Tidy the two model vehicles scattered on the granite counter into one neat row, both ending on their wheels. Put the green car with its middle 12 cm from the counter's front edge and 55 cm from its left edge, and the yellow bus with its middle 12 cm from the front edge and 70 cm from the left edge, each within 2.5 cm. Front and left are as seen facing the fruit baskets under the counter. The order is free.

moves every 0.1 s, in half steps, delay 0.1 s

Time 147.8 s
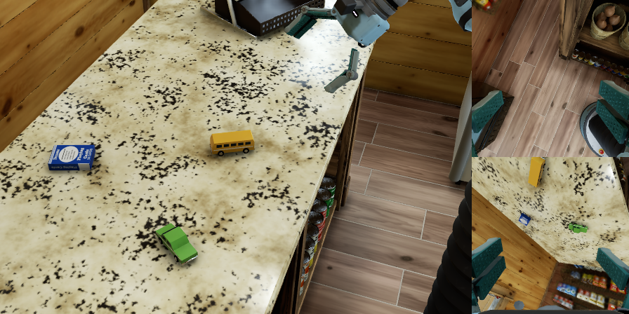C540 R534646485432573497545538419120e586605545 L579688325457590491494508600120e640673361

hold
R498500500498502500500
R494500499492508499500
R484498498479520497500
R472498500465534497500
R460502502451548495500
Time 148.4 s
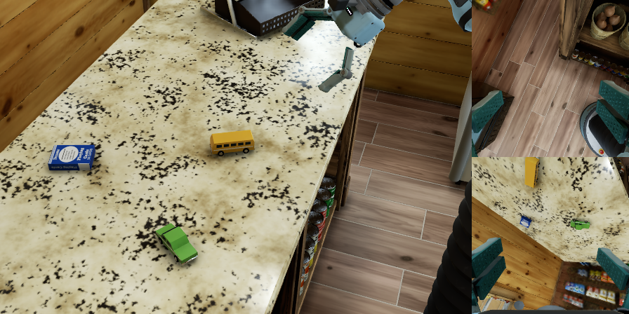C540 R531646485433574496536529411120e586605545 L579688325457590491494508600120e640673361

R448506506440562493500
R437512512430574491500
R434520518423584487500
R431530527421596484500
R429544535416608482500
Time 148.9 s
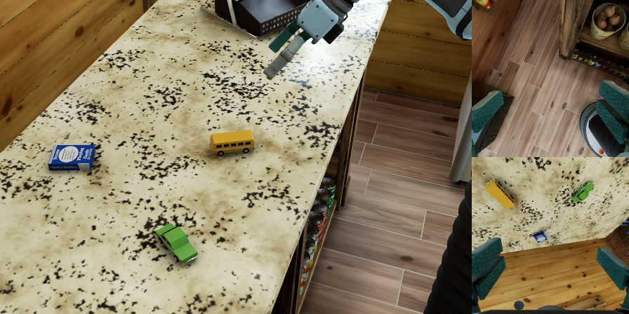C540 R516649488437577492472468410120e578618545 L579688325457590491494508600120e640673361

R432558543418614480500
R439574550422618478500
R448588555428622477500e484562490
R460598557434622476500
R473606559442620477500
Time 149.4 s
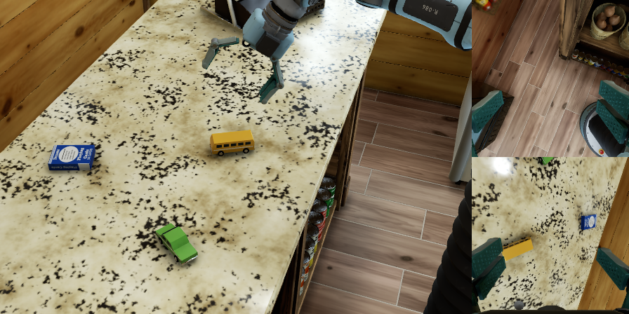C540 R499669500449586495415450517120e572635543 L579688325457590491494508600120e640673361

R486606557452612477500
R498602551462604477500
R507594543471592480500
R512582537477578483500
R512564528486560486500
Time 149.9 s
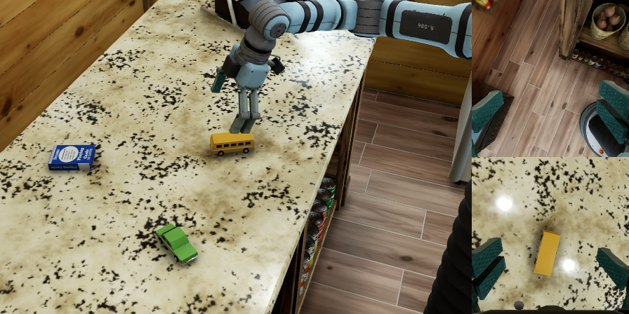C540 R497696514466594500466487593120e570650539 L579688325457590491494508600120e640673361

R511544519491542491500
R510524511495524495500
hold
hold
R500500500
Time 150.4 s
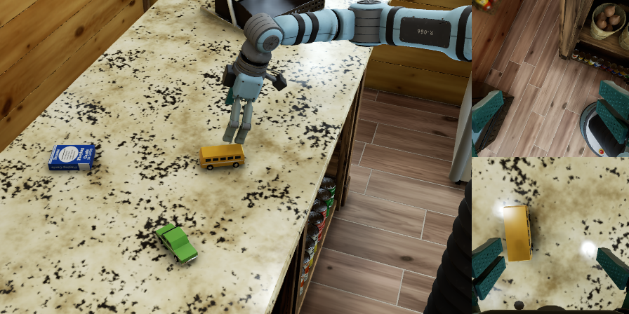C540 R498704517472596502492496600120e570655538 L579688325457590491494508600120e640673361

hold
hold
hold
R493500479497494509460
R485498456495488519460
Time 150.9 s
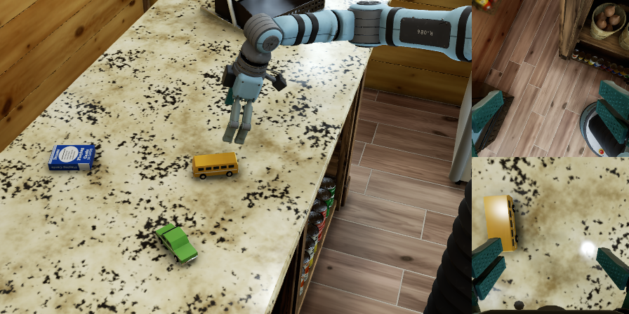C540 R498704517471596502491495600120e570655538 L579688325457590491494508600120e640673361

R483498442491484524460
R480500436491482524500
R481512444491486520500
R485524456492492513500
R492534475
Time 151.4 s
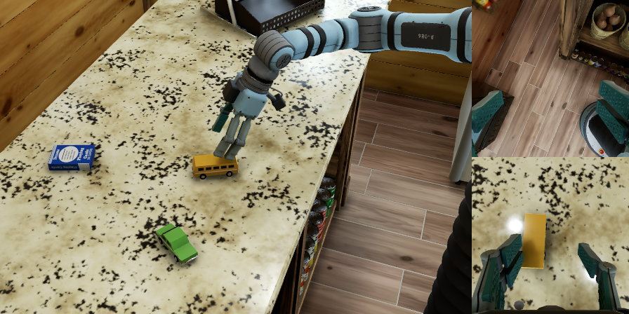C540 R494706503455589492480499598078e572658538 L579688325457590491494508600120e640673361

R497538490
R500534498498500502500
R500524500498500502460
R502514500500500502460
R502506500500500500460
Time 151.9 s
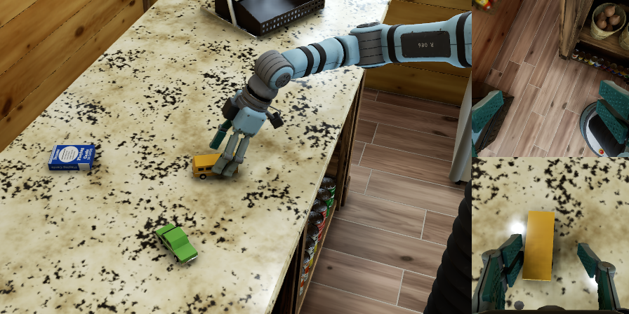C540 R493714500453587490479500598072e573666535 L579688325457590491494508600120e640673361

R500502500500500500467
hold
hold
hold
hold
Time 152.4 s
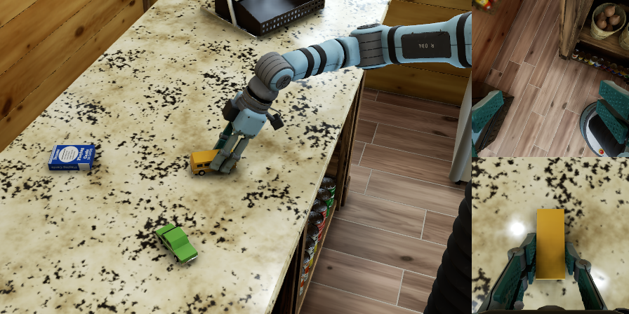C540 R493715500453587490479500598036e573667535 L579688325457590491494508600120e640673361

R511476492500506500492
R522454483500512500500
R534452471500522500500
R545464463500530500500
R547478461500534498500
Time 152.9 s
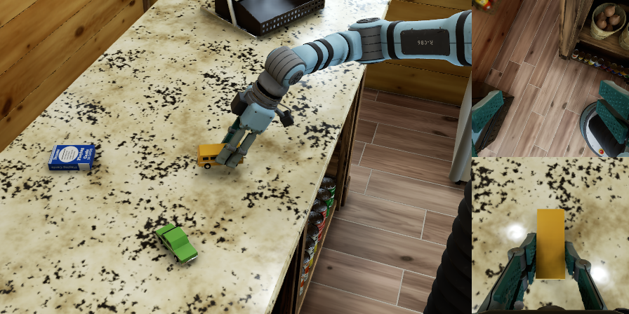C540 R498707496451587496491499600036e573664536 L579688325458590490494508600120e640673361

R545488463500534498500
R543496463498534500500
R545504463500536500500
R543512463500532500500
R543520465500528500500
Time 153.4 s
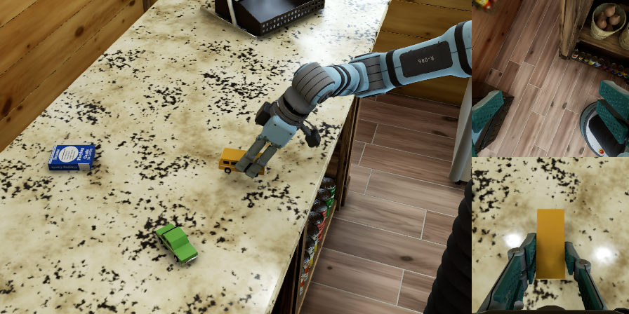C540 R510706486453587511523500597036e573678524 L579688325458590490494508600120e640673361

R532526473500518500500
R518526485500510498500
R507516495
hold
R502500500
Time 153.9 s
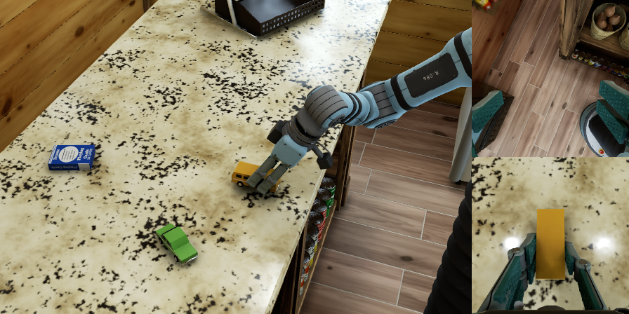C540 R516711481455588517534500594036e576689512 L579688325457590491494508600120e640673361

hold
hold
hold
hold
R502498500
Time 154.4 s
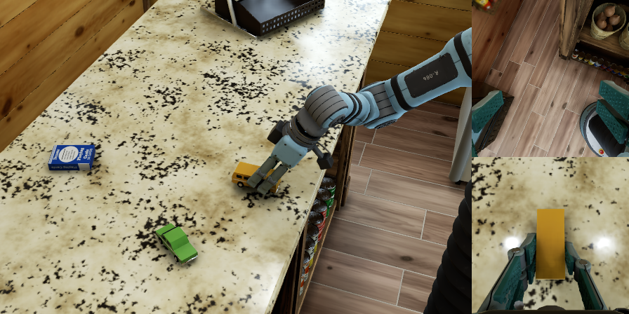C540 R516711481455588517534500594036e576689512 L579688325457590491494508600120e640673361

hold
hold
R500508500
R500516500
R502518500
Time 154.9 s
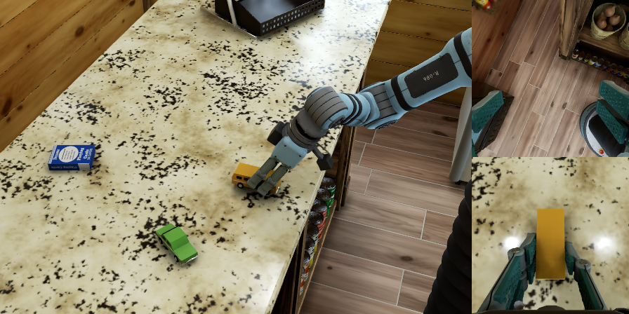C540 R516713481455588517534500594036e577689512 L579688325457590491494508600120e640673361

R502512500500500502532
hold
R502500500
hold
hold
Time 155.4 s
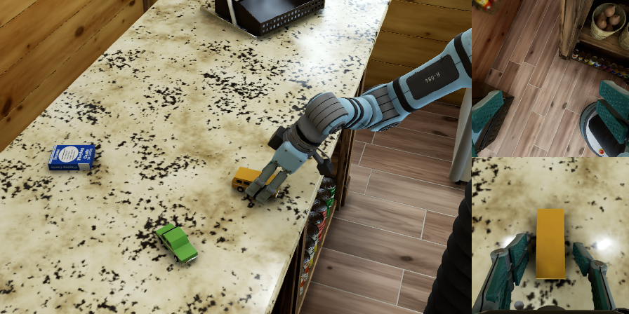C540 R516715481454587517534500594069e578690512 L579688325457590491494508600120e640673361

hold
hold
R500500500
hold
hold
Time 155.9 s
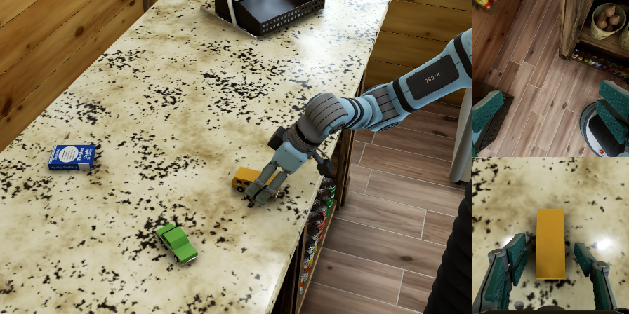C540 R516715481454587517534500594068e578690512 L579688325457590491494508600120e640673361

R497470496498500500500
R488442490498496500540
R467436473498486502540
R448444453499474504540
R446462450499468504538
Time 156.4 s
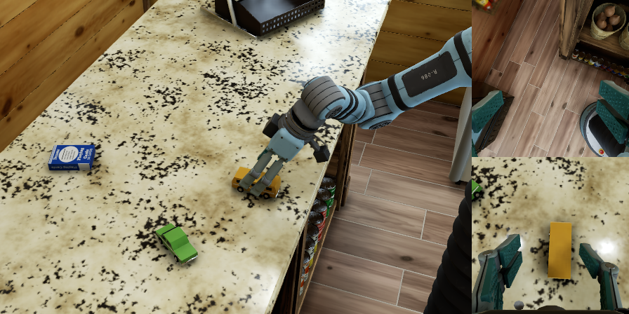C540 R511704477453587512527501596090e573687509 L579688325457590490494508600120e640673361

R450480453499466506500
R453488457497464507500
R457492460495464507500
R460496462495464509500
R460498462495462509500
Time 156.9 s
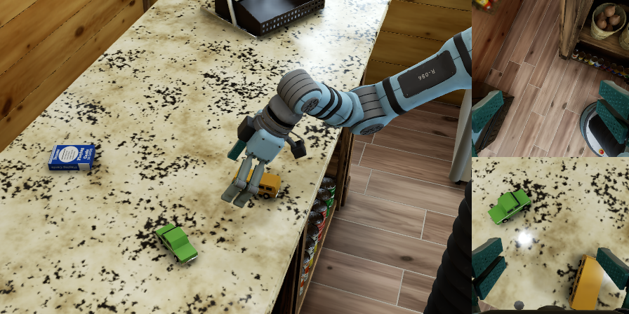C540 R498700465448585494495504600120e567684501 L579688325457590491494508600120e640673361

R460500462495462507500
R460500462495464507500
R457502460495464507500
R457504460495464509500
R455508458497466509500
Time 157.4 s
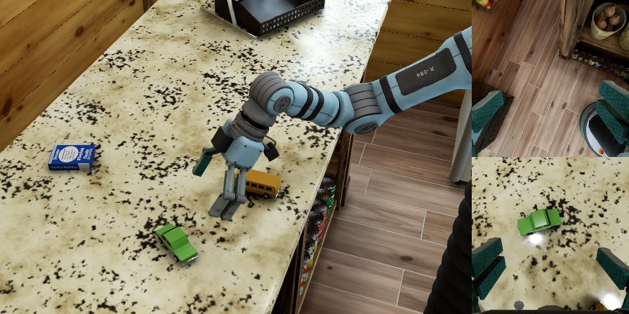C540 R487700454450583474462506592120e563680496 L579688325457590490494508600120e640673361

R453510457497468507500
R457514460497474505500
R467516469497480507500
R481510483
hold
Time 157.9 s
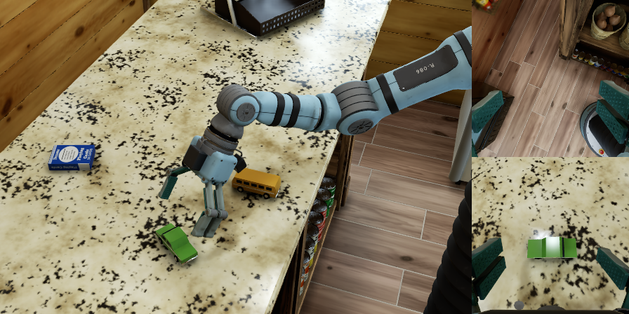C540 R476704444455580460440506580120e558672486 L579688325457590490494508600120e640673361

hold
hold
R500500500500500500500
hold
R495512495
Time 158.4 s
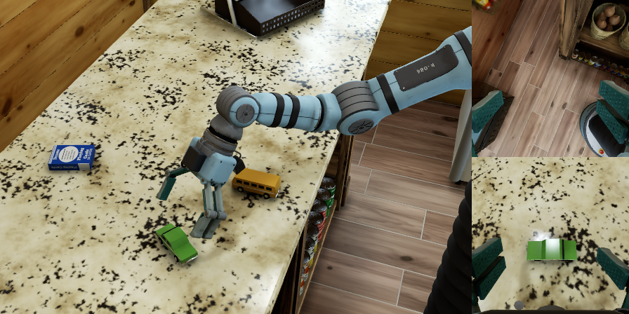C540 R476704444455579460440506580120e558672486 L579688325457590491494508600120e640673361

R486530490503500495500
R484540486505500493500
R486544486505500495500
R491538491504500497500
R497528494
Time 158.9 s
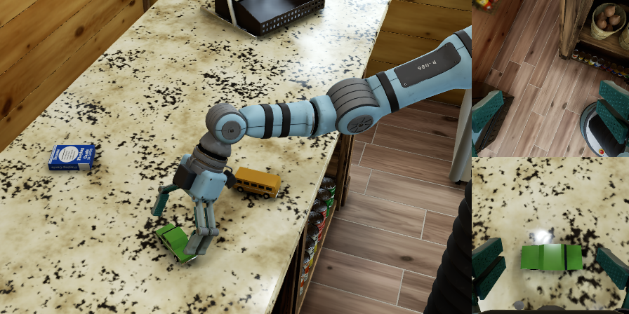C540 R472713441458582462440506580120e555666479 L579688325457590490494508600120e640673361

R500520498500500500466
R498510500
R500504502
hold
R500502500
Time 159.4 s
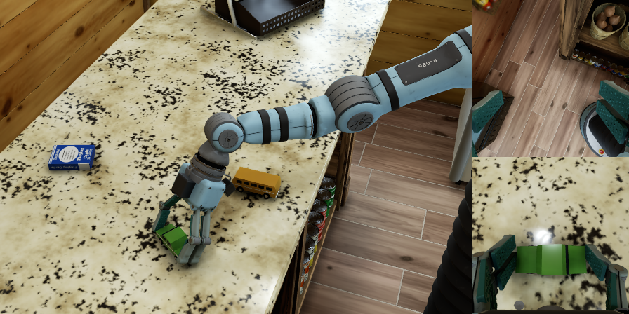C540 R472717441458582462440506580092e554663477 L579688325457590491494508600120e640673361

hold
hold
hold
hold
R515480504500494500500
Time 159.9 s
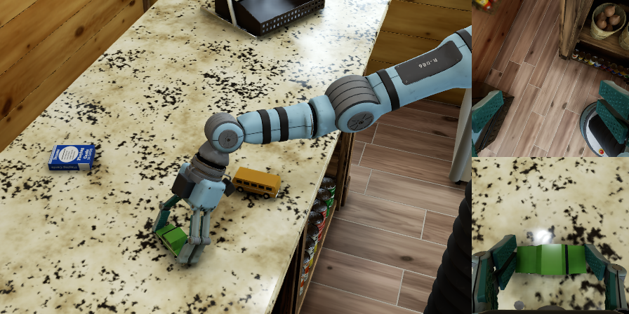C540 R472717441458582462440507580091e554663477 L579688325457590491494508600120e640673361

R531460507500486500500
R542458510500476500500
R548468511500468500500
R550476511498466498500
R550484511498464498500
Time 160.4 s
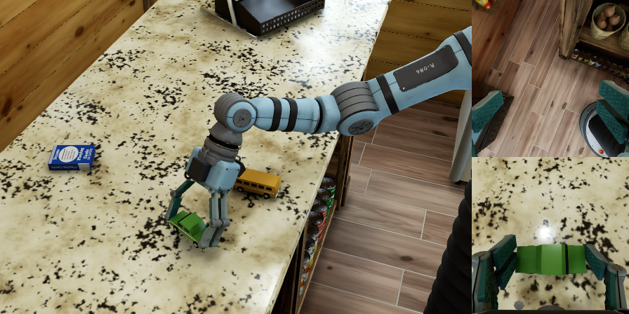C540 R481708443465582455426505567091e558672486 L579688325457590491494507600120e640673361

R548492509500464498500
R550500509500464498500
R550510509500466498500
R548518509500470498500
R533524507500480498500
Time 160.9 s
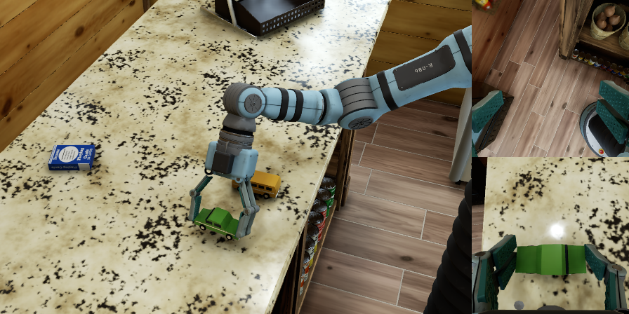C540 R494709446481582447409506542091e560676495 L579688325457590491494507600120e640673361

R519524505498488500500
R508514501500494500500
hold
R500500500
hold
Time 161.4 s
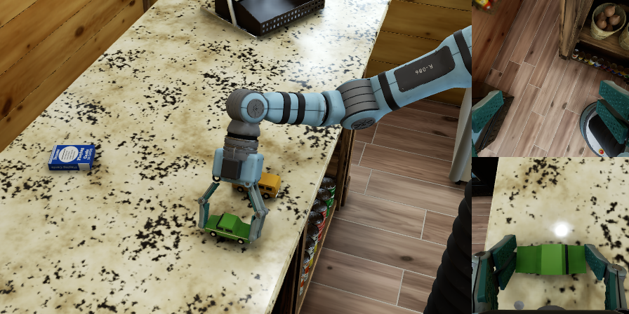C540 R498713447486583445406506534091e562678498 L579688325457590491494508600120e640673361

R502500500
R502508500
R500518502
R500518500
R500512500500500500528
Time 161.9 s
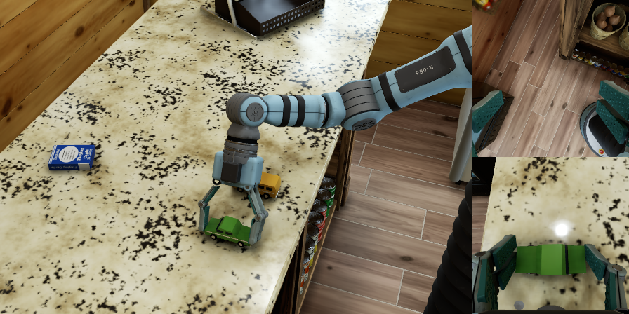C540 R498716447486583445406507534091e562678497 L579688325457590491494508600120e640673361

R502506500
hold
hold
hold
hold
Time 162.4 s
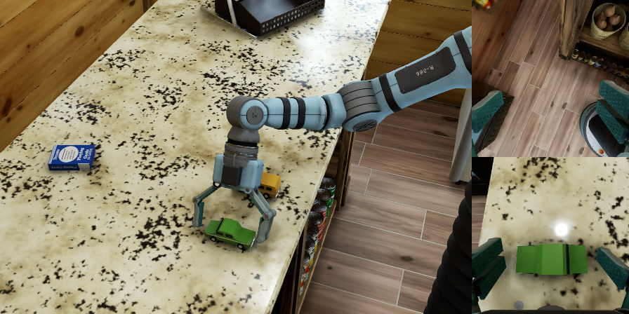C540 R498717447486583445406507534120e563679497 L579688325457590491494508600120e640673361

hold
hold
R500470500
R500440502
R503422508
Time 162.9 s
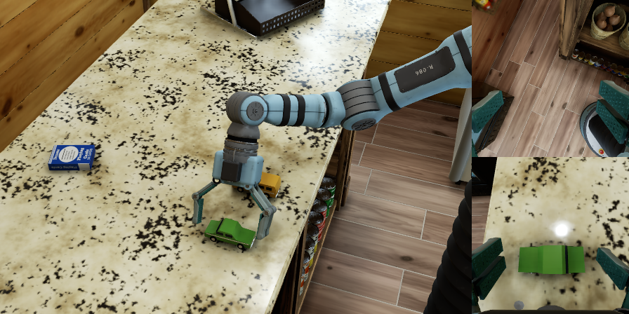C540 R498713447486583445406506534120e562678498 L579688325457590491494508600120e640673361

R506414513
R510420523
R511436531
R511454531
R510470527
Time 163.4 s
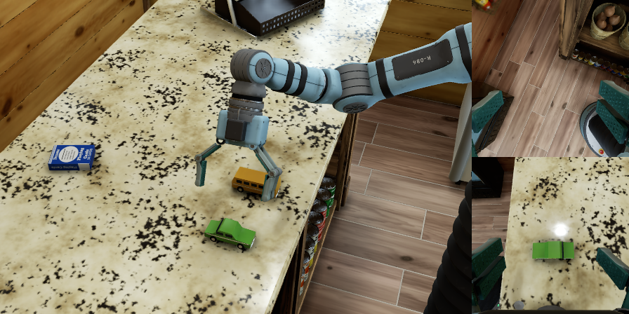C540 R500693452485583446406506534120e559672503 L579688325457590491494507600120e640673361

R505484517
hold
hold
hold
R502500500
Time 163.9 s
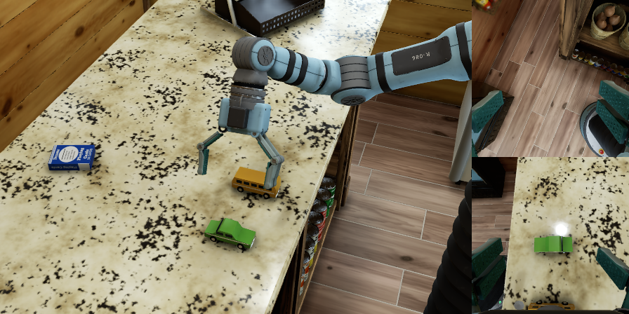C540 R501691455486583445406507534120e559670507 L579688325457590491494508600120e640673361

hold
hold
hold
hold
hold
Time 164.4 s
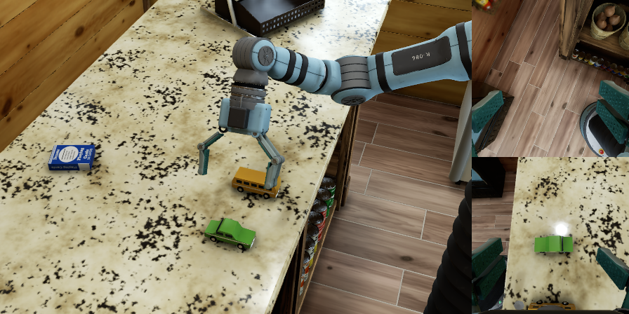C540 R501691455486583445406507534120e559670507 L579688325457590491494508600120e640673361

hold
hold
hold
hold
hold
